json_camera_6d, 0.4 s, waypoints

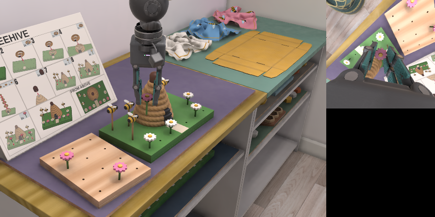R -39 -36 1019, -4 85 52, -100 -4 -1, 28. Camera 1414, 5 -87 -49
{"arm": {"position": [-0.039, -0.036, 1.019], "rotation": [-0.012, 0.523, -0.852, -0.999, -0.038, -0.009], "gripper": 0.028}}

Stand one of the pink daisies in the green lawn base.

{"arm": {"position": [0.063, -0.094, 1.120], "rotation": [-0.317, 0.473, -0.822, -0.948, -0.173, 0.266], "gripper": 0.017}}
